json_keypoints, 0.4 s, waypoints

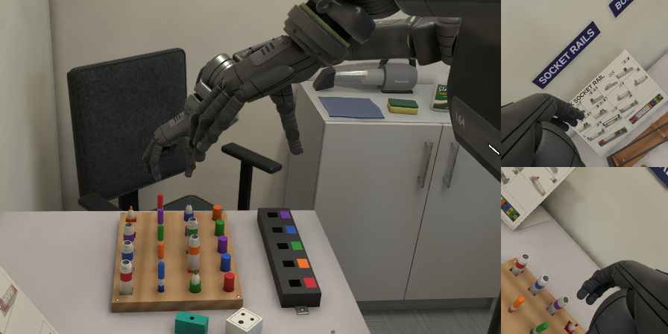R 592 -204 198, 0 0 -100, 99 13 0, 45, tips 13 9 105, 20 66 106, 5 69 105, -9 34 56, -18 33 50. L 529 266 465, 0 0 -100, -100 0 0, 81, tips 13 10 103, 18 -89 104, 3 -90 105, -11 -90 102, -24 -88 86. Base. Camera 621 836 720, -15 -89 -43, -99 13 7
{"right": {"points": [592.2, -204.3, 318.0, 559.6, -208.2, 198.1, 624.2, -200.0, 197.9], "thumb": [12.8, 9.5, 104.6], "index": [19.8, 65.8, 105.6], "middle": [5.2, 68.8, 105.4], "ring": [-8.6, 34.0, 55.9], "little": [-18.1, 33.0, 50.3]}, "left": {"points": [529.0, 265.6, 585.1, 478.5, 265.7, 465.2, 579.1, 265.7, 465.0], "thumb": [12.6, 10.3, 103.3], "index": [17.8, -89.0, 104.3], "middle": [3.4, -89.5, 105.2], "ring": [-10.6, -90.1, 102.1], "little": [-23.7, -87.9, 85.7]}, "base": [0.0, 0.0, 0.000]}

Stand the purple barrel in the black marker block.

{"right": {"points": [641.7, -204.4, 282.6, 618.4, -207.1, 162.6, 665.6, -201.2, 162.7], "thumb": [12.8, 22.1, 103.6], "index": [19.8, 57.4, 104.6], "middle": [5.2, 58.8, 104.4], "ring": [-8.6, 34.1, 55.8], "little": [-18.0, 32.2, 50.3]}, "left": {"points": [529.0, 265.8, 585.2, 478.4, 265.7, 465.3, 579.0, 265.6, 465.1]}, "base": [0.0, 0.1, 0.000]}
